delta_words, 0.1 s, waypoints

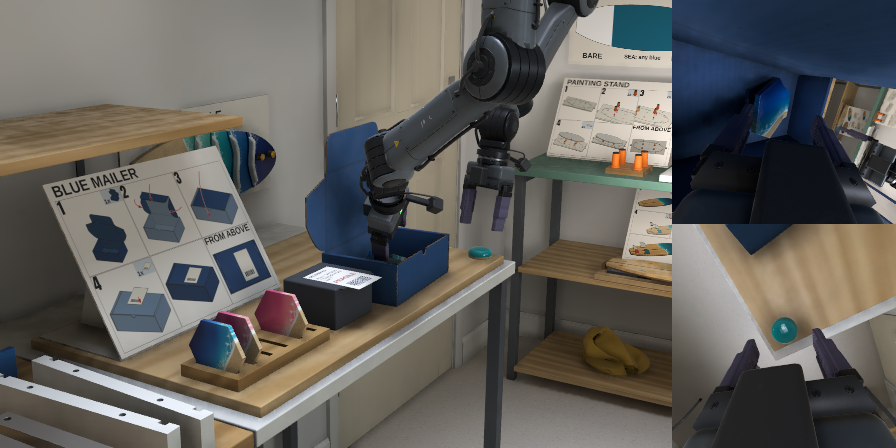R 306 495 1899, -16 98 -14, -65 0 76, 78. L 102 486 1733, 7 76 65, 39 -62 68, 83. Base. Camera 589, 0 25 97, 100 1 0

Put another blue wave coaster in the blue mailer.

R right 0 tipaway 0 L right 0 tipaway 0 open 11 B500500500
